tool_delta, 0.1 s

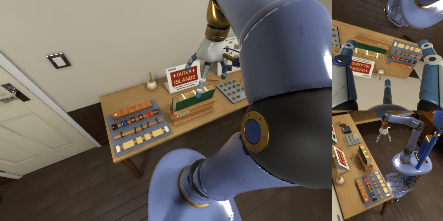R 137 321 380, 0 100 0, -98 0 -18, 142, tips 0 -82 147, 71 41 147, -71 41 147. Base. Head -10 54. Camera 1596, 0 81 59, 100 0 0

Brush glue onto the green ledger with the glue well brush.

R500501500 B533454537
